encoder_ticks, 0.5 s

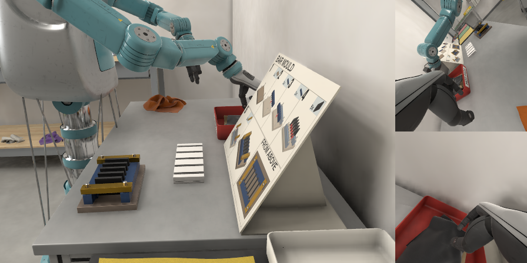R joints 56 15 -66 68 19 -66 74, 609 -105 68, 4 12 -99, 95 -30 0, 11, tips 15 28 125, 15 65 125, 6 44 74. L joints 65 51 -85 115 62 -40 -7, 421 110 131, 16 -3 -99, -31 95 -8, 27, tips 15 -18 124, 15 -77 125, 6 -43 74. Torso joints 371. Base. Camera 431 -1170 383, 0 94 -34, 100 -1 -3
2686,2224,1299,2827,2259,1298,2895,11,15,28,125,15,65,125,6,44,74,2787,2629,1083,3361,2757,1594,1964,27,15,-18,124,15,-77,125,6,-43,74,371,0,0,2048

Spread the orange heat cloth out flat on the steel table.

2674,2186,1301,2744,2234,1339,2918,11,15,28,125,15,65,125,6,44,74,2781,2658,1081,3376,2783,1618,1934,28,15,-18,124,15,-77,125,7,-43,75,371,0,0,2048
